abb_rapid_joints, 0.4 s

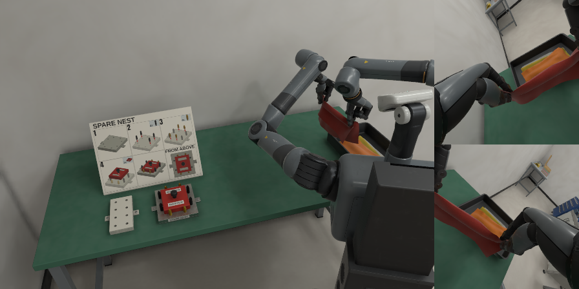R joints 136 33 -99 85 -69 99 -58, 449 64 1054, -2 7 -100, 60 -80 -7, 0, tips 15 33 124, 23 46 123, 6 44 66, -13 42 59. L joints 64 54 -22 96 87 -97 -3, 600 179 1056, -7 5 -100, -61 79 8, 0, tips 13 -41 124, 24 -52 125, 6 -45 63, -14 -43 56. Torso joints 520. Base. Camera -780 279 1778, 79 22 -58, 23 -97 -6
T_ROB_R: MoveAbsJ [136.0,33.5,-98.9,85.1,-69.1,99.1,-58.3], vmax, fine, tool0;
T_ROB_R: g_MoveTo 0.0;
T_ROB_R: Set_thumb [14.6,33.2,124.4];
T_ROB_R: Set_index [23.4,45.9,123.2];
T_ROB_R: Set_middle [5.6,44.1,66.1];
T_ROB_R: Set_ring [-13.4,41.8,59.1];
T_ROB_L: MoveAbsJ [64.1,54.2,-21.6,96.4,87.5,-96.9,-2.6], vmax, fine, tool0;
T_ROB_L: g_MoveTo 0.0;
T_ROB_L: Set_thumb [13.1,-40.8,123.7];
T_ROB_L: Set_index [23.9,-52.1,125.3];
T_ROB_L: Set_middle [5.6,-45.3,63.2];
T_ROB_L: Set_ring [-13.5,-42.5,56.1];
Set_torso [520.1];
Set_base [0.0,0.0,0.0];

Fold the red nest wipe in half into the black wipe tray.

T_ROB_R: MoveAbsJ [136.0,33.3,-99.0,84.9,-69.1,99.2,-58.3], vmax, fine, tool0;
T_ROB_R: Set_thumb [17.2,44.2,121.4];
T_ROB_R: Set_index [22.5,41.3,120.9];
T_ROB_R: Set_middle [5.6,44.1,66.0];
T_ROB_R: Set_ring [-13.4,41.8,59.2];
T_ROB_L: MoveAbsJ [63.8,54.4,-21.4,96.6,87.6,-96.8,-2.7], vmax, fine, tool0;
T_ROB_L: Set_thumb [17.9,-55.3,118.2];
T_ROB_L: Set_index [22.5,-37.1,119.0];
T_ROB_L: Set_middle [5.6,-44.8,63.5];
T_ROB_L: Set_ring [-13.4,-42.4,56.4];
Set_base [-13.7,1.0,-8.8];
